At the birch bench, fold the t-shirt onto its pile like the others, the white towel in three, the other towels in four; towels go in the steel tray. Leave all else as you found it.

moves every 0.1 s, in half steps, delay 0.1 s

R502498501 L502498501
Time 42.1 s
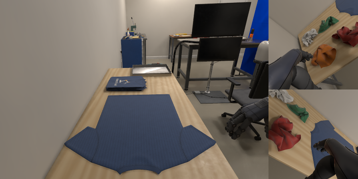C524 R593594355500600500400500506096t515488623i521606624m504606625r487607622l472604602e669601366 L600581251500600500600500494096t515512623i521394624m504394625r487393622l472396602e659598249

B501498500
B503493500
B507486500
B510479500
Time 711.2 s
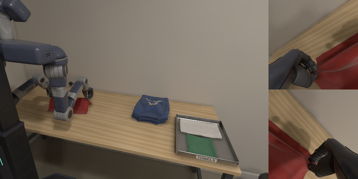C523 R401657561500600503503497600000t514535625i522548625m504549625r487547622l472549609e393637464 L327656564500600502497502400001t515459622i521443624m504442624r488445621l472443609e294638473

R497450469502508500500 L498450487502508500500
R500450467502508500500 L498450487502508500500
R500452465502508500500 L500452488502508500500
R499454463502508500500 L501454486502508500500
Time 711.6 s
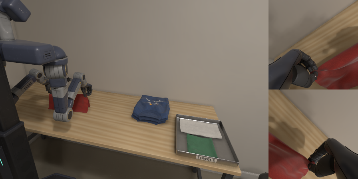C523 R401646555500600505509495600000t514535625i522548625m504549625r487547622l472549609e393638462 L327646562500600504491504400001t515459622i521443624m504442624r488445621l472443609e292638477

R495460459502508498500 L500458480504508499500
R494464454504508499500 L496464477504510499500
R495468450504510499500 L495468473504510499500
R495470448504510499500 L497470471504510499500
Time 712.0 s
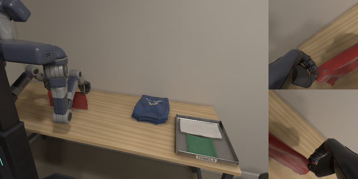C523 R400638545502600508516492598000t514535625i522548625m504549625r487547622l472549609e395638456 L327637557501600507484507402001t515459622i521443624m504442624r488445621l472443609e292638476

R493472446504508501500 L499470471504508499500
R493474450504508501500 L497472473504508499500
R497484471 L497484483
R500494490 L499496494
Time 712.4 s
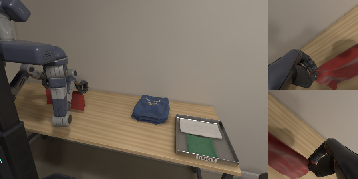C523 R399633536502599511521489597000t514535625i522548625m504549625r487547622l472549609e397638449 L326632552503600510479510403001t515459622i521443624m504442624r488445621l472443609e294638473

hold
hold
hold
hold
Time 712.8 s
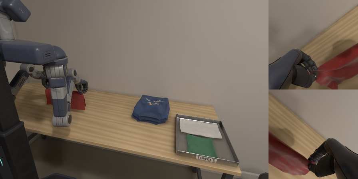C523 R399633536502599510521490597000t514535625i522548625m504549625r487547622l472549609e397638449 L326632553502600509479510403001t515459622i521443624m504442624r488445621l472443609e293638473

R498498498
L498498498
hold
hold
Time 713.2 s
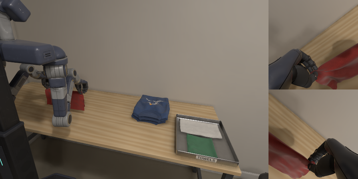C523 R399633536502599510521490597000t514535625i522548625m504549625r487547622l472549609e397638450 L326632552502600509479510403001t515459622i521443624m504442624r488445621l472443609e293638473

hold
hold
hold
hold
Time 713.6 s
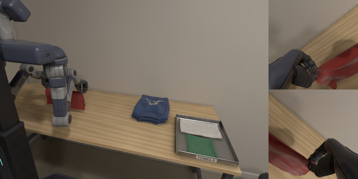C523 R399633536502599510521490597000t514535625i522548625m504549625r487547622l472549609e397638450 L326632552502600509479510403001t515459622i521443624m504442624r488445621l472443609e293638473

hold
R494508475 L494510475
R490520452 L490522452502502500500e556478382
R490524445 L490524445e560464371
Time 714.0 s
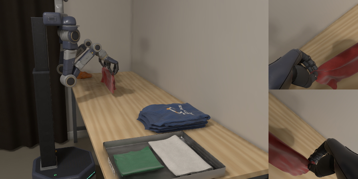C516 R458596702510599504593490536000t514535625i522548625m504549625r487547622l472549609e383598652 L431596772509600503407510465001t515459622i521443624m504442624r488445621l472443609e344597746

R459524483499502501500 L457524481503500500500e437460410
R476526491497502503500 L476530491500500503500e459470447
R494530500497500506500 L493532502497500506500
R513530507497500509500 L512530508497500509500
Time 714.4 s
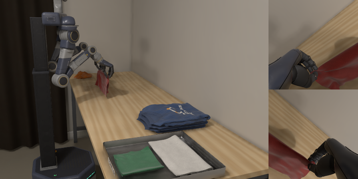C516 R452602700508600502593492535000t514535625i522548625m504549625r487547622l472549609e378596643 L425602769508600503407508465001t515459622i521443624m504442624r488445621l472443609e335591733

R527526512496500510500 L527526512496500510500
R540524516495500511500 L540524516495500511500
R550522520496500513500 L550524520496500513500
R554524521495500514500 L554526521495500514500
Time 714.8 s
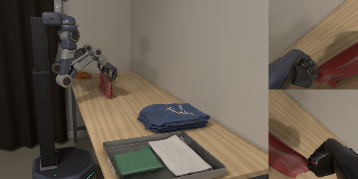C516 R460608703499600499594501535000t514535625i522548625m504549625r487547622l472549609e385599654 L433608773499600500406499465001t515459622i521443624m504442624r488445621l472443609e346598748

R556528523495500514500 L556528523495500514500
R554532521495500514500 L553530523495498514500
R553534520495500514500 L553532520495498514500
R551534518496500513500 L551534518495500514500
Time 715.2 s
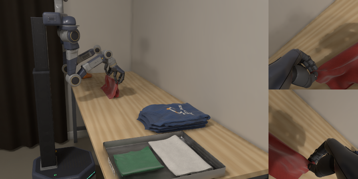C516 R472615708487599495593514535000t514535625i522548625m504549625r487547622l472549609e396599668 L445615778487599496407486465001t515459622i521443624m504442624r488445621l472443609e359598771

R551536518496500513500 L551536518493500513500
R551536518495500511500 L551536518495500511500
R549536518495500511500e545482548 L550536520496500513500
R547536517495500514500 L549536518496500513500
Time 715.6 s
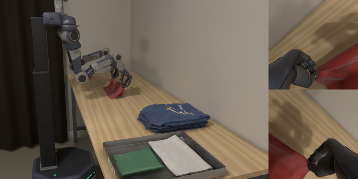C516 R483623712477597491591525534000t514535625i522548625m504549625r487547622l472549609e406596678 L456623782476597492410475465001t515459622i521443624m504442624r488445621l472443609e372594783

R546538519496500513500 L544536517495500511500
R544534514496500510500 L543536516495500511500
R537532513496500510500 L539534515496500510500
R533530512496500510500 L533528512497500509500
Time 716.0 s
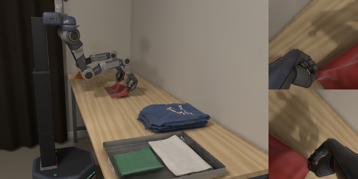C516 R492631716467593487587536533000t514535625i522548625m504549625r487547622l472549609e417591685 L466631786467593488413465467001t515459622i521443624m504442624r488445621l472443609e383588789

R530528512496500507500 L529526511496500507500
R529524511497500506500 L529526511496500507500
R526522508497500506500 L526524511499500507500
R516514504499500504500 L514512505
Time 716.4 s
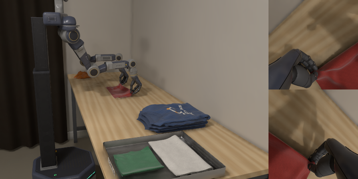C516 R499637718461591484585542532000t514535625i522548625m504549625r487547622l472549609e425585689 L472637789460591486415458468001t515459622i521444624m504442624r488445621l472443609e392583790

L503502500500500500500
L499498499
hold
hold
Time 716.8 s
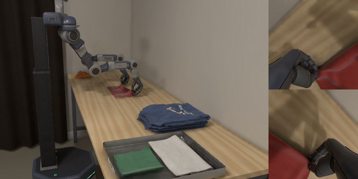C516 R499638719460590484585543532000t514535625i522548625m504549625r487547622l472549609e426585689 L473638789460591486415458468001t515459622i521444624m504442624r488445621l472443609e392583790

hold
R500500500
R500500500
hold
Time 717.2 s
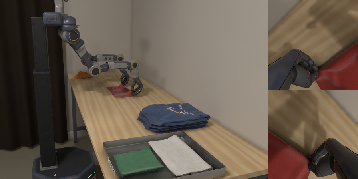C516 R500638719460590484585543532000t514535625i522548625m504549625r487547622l472549609e426585689 L473638789460591486415458468001t515459622i521444624m504442624r488445621l472443609e392583790

hold
R501496501501502499500 L500496500
R504492501t502509497i499498499m500501499r500504500l499504500 L504494501499500499500t500501500i500499500m500499500r500498500l500497501
Rt501501499i499508501m500509500r500512500l499510501 Lt500508502i500495501m500495501r500493500l500493501
Rt501495500i500513501m500514501r500516500l500515501 L500498500t500512502i500492501m500493501r500492500l500491500
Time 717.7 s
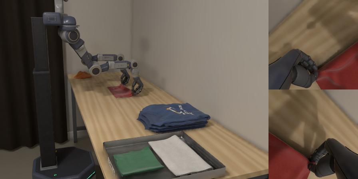C516 R500637719461591485585542532001t514535624i521549625m504552625r487551622l471553609e426584689 L474637789461591485415458468004t515460622i521442624m504441624r488443621l472440610e393583790

Rt501494500i500516500m500513500l501513500 Lt500512502i500493501m500494501r500491500
Ri500513499m500508500r500508500l501507499 Lr500495500l501495499
Ri500507499r500503500l501504499
Ri500502500
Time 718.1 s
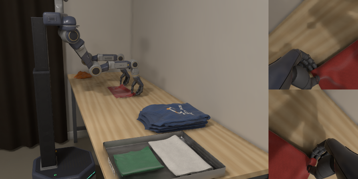C516 R500637719461591485585542532020t515529624i521565625m504564625r487565622l472565609e426584689 L474637789461591485415458468022t515472624i521435625m504435625r488434621l473433609e393583790

Ri500499500
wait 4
R499496499 L499498499
hold
hold
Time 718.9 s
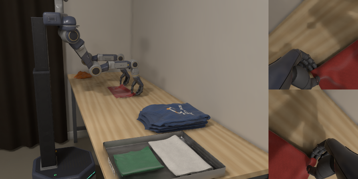C516 R500637719461591485585542532021t515529624i521564625m504565625r487565622l473567609e426584689 L474637789461591485415458468022t515472624i521435625m504435625r488434621l473432609e393583790

hold
R504494501500500497500 L504492501
R511488505501500496500 L513486504501500499500
R511484505501498496500 L514482505501498496500e513486510
R510482504501498496500 L511480503503498494500
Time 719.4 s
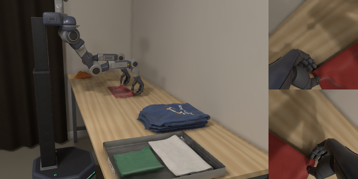C516 R502636720462592486586540532021t515529624i521564625m504565625r487565622l473567609e427583690 L476636790461591485415459468022t515472624i521435625m504435625r488434621l473432609e395581791

R504476501504500490500 L504476501504500490500
R499470499508500483500 L499470499505500483500
R493466496508500480500 L491466497506500479500
R490462496508500477500 L490462496508500477500
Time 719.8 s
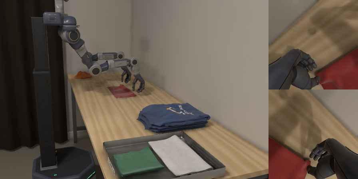C516 R504630721471595489589531534021t515529624i521564625m504565625r487565622l473567609e423587688 L477630790471595488411468466022t515472624i521435625m504435625r488434621l473432609e390584792

R489462497508500477500 L490462496509500479500
R490464496508500480500 L491464495508500480500
R493478496505500489500 L494478497505500489500
R497492497 L497492497501500496500
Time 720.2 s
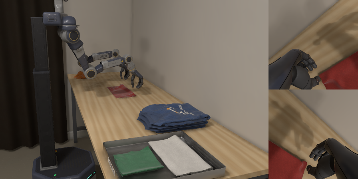C516 R502623720487599495592514535021t515529624i521564625m504565625r487565622l473567609e416591685 L476623790486599494408485465022t515472624i521435625m504435625r488434621l473432609e383588790

R500500500500500500500
L500500500500500500500
R499498499
hold
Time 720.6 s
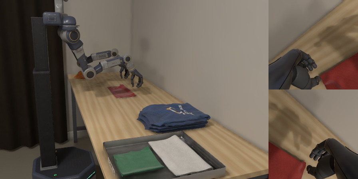C516 R503623720487599495593514535021t515529624i521564625m504565625r487565622l473567609e416591685 L476623790487599495408486465022t515472624i521435625m504435625r488434621l473432609e383588790

R496498502501492499500t500492500i500509500m500508500r500509500l500509500 L491496492501508499500t500509500i500490500m500490500r500490500l500491500
R490498510503478497500t500488500i500513500m500513500r500510500l500513500 L484494479500520497500t500516500i500483500m500486500r500489500l500484500
R486496515504468496500t500489500r500510500 L478492471500528494500i500485500m500486500r500489500
R486494517504464496500r500506500 L474492470500530494500r500491500l500492500
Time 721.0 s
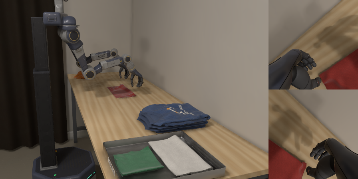C516 R501622722489599495588512545038t515520624i521574625m504574625r487573622l473577609e416591684 L474622787488599496404487474044t515482624i521423625m504424625r488425622l473421609e379590789

R486496517503464497500r500504500 L474492470500532494500
R486496517504464498500 L477492470498532496500
R486496517506464497500 L477494470498532496500e480506501
R486496517504466496500 L474494470500532494500
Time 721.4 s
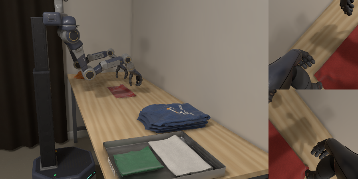C516 R499621726493600495573509568046t515517624i521577625m504578625r487578622l473580609e417591683 L469620781491600498400491498054t515488624i521419625m504419625r488418622l473416609e374592787

R486496517504466496500 L475492471500530494500
R486494517506464497500 L477492470498530496500
R486494515506464497500 L475492471498530496500
R488496516504466496500 L474494470500532494500
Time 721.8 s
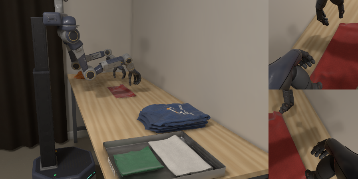C516 R496621730497600497552504585046t515517624i521577625m504578625r487578622l473580609e418591682 L465619775495600500402495521054t515488624i521419625m504419625r488418622l473416609e369594785

R486496517503466497500 L475494468500532494500
R485498519504464498500 L475494468498530496500
R485500522504464498500 L479496467501530496500
R484506526503466497500 L481500462504532493500
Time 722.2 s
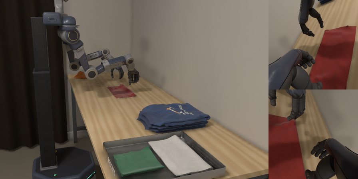C516 R494620734499600499527501596046t515517624i521577625m504578625r487578622l473580609e422589683 L460618768500600500410499543054t515488624i521419625m504419625r488418622l473416609e366595783

R484510529501466499500 L480502457504534493500
R481516532501466501500 L482504452505534491500
R481516534501466501500 L483506451507534493500
R481516534501466499500 L483506451507534493500e500500503
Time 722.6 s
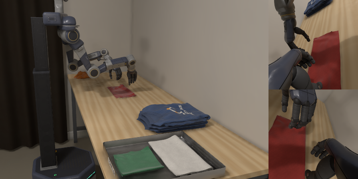C516 R490623741500600500501500600046t515517624i521577625m504578625r487578622l473580609e425587685 L456619758506600504424502565054t515488624i521419625m504419625r488418622l473416609e364596781

R483516533501466499500 L483506451505534491500e500498506
R481518534500466500500 L485506452505534491500e501500501
R484520532500470500500 L487506455505532491500
R487522526501474501500 L490508461508528491500
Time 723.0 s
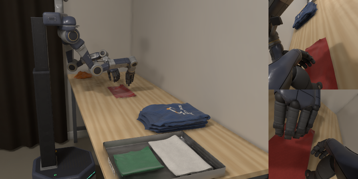C516 R486627749500600500475500597046t515517624i521577625m504578625r487578622l473580609e430582689 L454620748513599506444502583054t515488624i521419625m504419625r488418622l473416609e364596781

R489524520503480500500 L493508469508524491500
R493528513501484499500 L496508475508522491500
R493528507500490500500 L497508483504516493500
R496524504 L498508490501508496500
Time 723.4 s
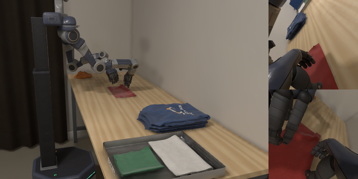C516 R485634753500600501461499592046t515517624i521577625m504578625r487578622l473580609e433579691 L453622742521597509459500591054t515488624i521419625m504419625r488418622l473416609e365596781

R497524500 L498506493
R499522499 L498504496
R499516499 L499504499
hold
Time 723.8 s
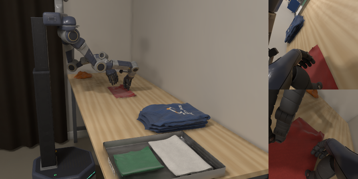C516 R484639754499600501461499592046t515517624i521577625m504578625r487578622l473580609e434579691 L453623741523597509461501592054t515488624i521419625m504419625r488418622l473416609e364596780

L497500500
hold
hold
R497500497
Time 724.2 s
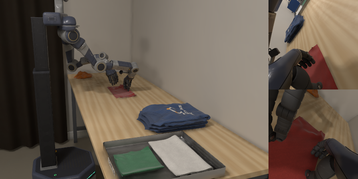C516 R484639754499600501461499592046t515517624i521577625m504578625r487578622l473580609e434579691 L453624741522597509461501592054t515488624i521419625m504419625r488418622l473416609e364596780

R497502497
R499502499
R499504499
R499504499
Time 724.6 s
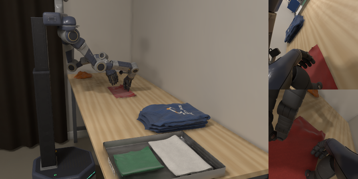C516 R484640754499600501461499592046t515517624i521577625m504578625r487578622l473580609e434579691 L453624741522597509461501592054t515488624i521419625m504419625r488418622l473416609e364596780

R499504499
R499504499
hold
hold
hold
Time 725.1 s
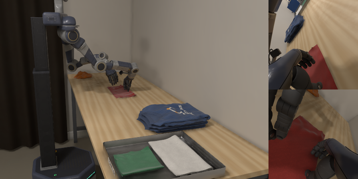C516 R485640754500600501461499592045t515517624i521577625m504577625r487578622l473580609e434578691 L453624741522597509461501592054t515488624i521419625m504419625r488418622l473416609e364596780

R496506499t500505500i500495500m500496500r500495500l500495500
R496504499
Ri500495500m500496500r500495500l500495500
Rt500505500i500495500m500496500r500495500l500495500
Rt500505500i500495500m500496500r500495500l500495500
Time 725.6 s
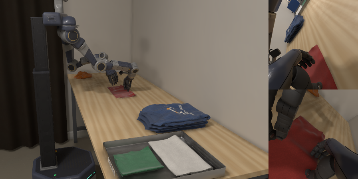C516 R485640754500600501461499592038t515519625i521572625m504573625r487572622l473574609e434578691 L453624741522597509461501592054t515488624i521419625m504419625r488418622l473416609e364596780

Ri500495500m500496500r500495500l500495500
Rt500506500i500495500m500496501r500495500l500495500
Rt500506500i500495500m500496501r500495500l500495500
Rt500506500i500494500m500495500r500495500l500495500
